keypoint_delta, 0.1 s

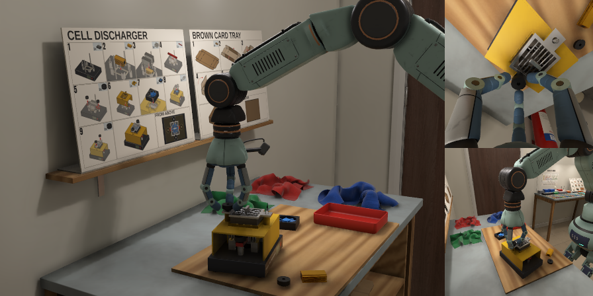R 8 356 1159, 0 100 -1, -16 0 -99, 33, tips 0 -25 146, 21 12 146, -21 13 147. Base. Camera 495, 0 20 98, 100 1 0

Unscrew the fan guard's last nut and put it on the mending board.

R501500500526500492471500508t500500500i501501501m500500500
